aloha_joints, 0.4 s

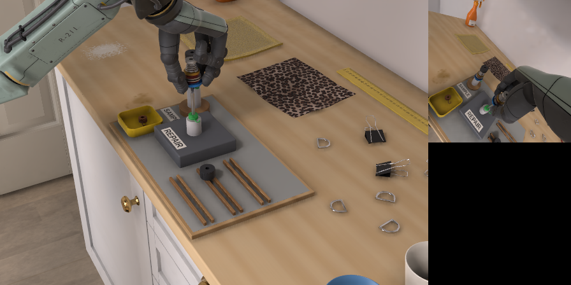R joints 9 7 121 23 -97 -32, 549 22 1042, 0 0 -100, 85 53 0, 25, tips 19 35 148, 30 80 150, 8 78 149, -14 51 67. Torso joints 781. Camera 369 -949 1582, 18 81 -56, 97 -23 -2
[0.159, 0.116, 2.105, 0.409, -1.695, -0.551, 0.22, 0.019, 0.035, 0.148, 0.030, 0.080, 0.150, 0.008, 0.078, 0.149, -0.014, 0.051, 0.067, 0.781]

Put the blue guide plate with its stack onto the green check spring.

[0.175, 0.107, 2.096, 0.441, -1.675, -0.557, 0.09, 0.021, 0.043, 0.146, 0.030, 0.074, 0.149, 0.008, 0.076, 0.148, -0.014, 0.051, 0.067, 0.781]
